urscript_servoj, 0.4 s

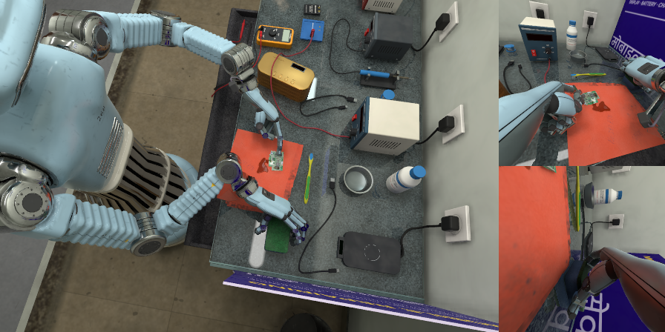R joints 33 7 -33 97 -40 -93 9, 576 -129 23, -3 -74 -67, 100 -1 -4, 92, tips 16 35 127, 25 143 127, 6 143 127, -11 144 122, -28 147 106. L joints 16 48 -9 115 66 -66 47, 477 140 38, -37 -64 -67, -92 14 37, 0, tips 34 -119 86, 32 -166 127, 6 -62 69, -9 -58 63, -21 -58 56. Torso joints 318. Camera 520 -213 889, -6 29 -95, 99 16 -1
servoj([0.5835, 0.1285, -0.5761, 1.6960, -0.6911, -1.6286, 0.1628]) # right
rq_move(38) # right
set_thumb([0.016, 0.035, 0.127]) # right
set_index([0.025, 0.143, 0.127]) # right
set_middle([0.006, 0.143, 0.127]) # right
set_ring([-0.011, 0.144, 0.122]) # right
set_little([-0.028, 0.147, 0.106]) # right
servoj([0.2740, 0.8329, -0.1644, 2.0158, 1.1462, -1.1442, 0.8239]) # left
rq_move(255) # left
set_thumb([0.034, -0.119, 0.086]) # left
set_index([0.032, -0.166, 0.127]) # left
set_middle([0.006, -0.062, 0.069]) # left
set_ring([-0.009, -0.058, 0.063]) # left
set_little([-0.021, -0.058, 0.056]) # left
set_torso([0.318])

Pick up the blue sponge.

servoj([0.5850, 0.1279, -0.5756, 1.6940, -0.6905, -1.6282, 0.1626]) # right
rq_move(94) # right
set_thumb([0.016, 0.048, 0.128]) # right
set_index([0.025, 0.130, 0.127]) # right
set_middle([0.006, 0.130, 0.127]) # right
set_ring([-0.011, 0.131, 0.122]) # right
set_little([-0.028, 0.134, 0.106]) # right
servoj([0.2837, 0.8348, -0.1722, 2.0080, 1.1456, -1.1606, 0.8338]) # left
set_index([0.029, -0.167, 0.127]) # left
set_middle([0.006, -0.063, 0.069]) # left
